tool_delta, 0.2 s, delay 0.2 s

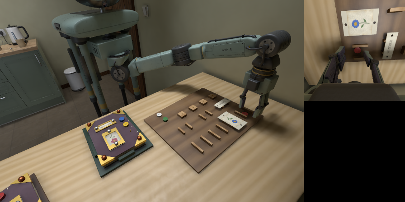R 348 409 474, 0 100 0, -52 0 85, 52. Base. Camera 1324, -6 58 81, 100 10 0

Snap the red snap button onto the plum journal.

R499500507500500497500 B500500500
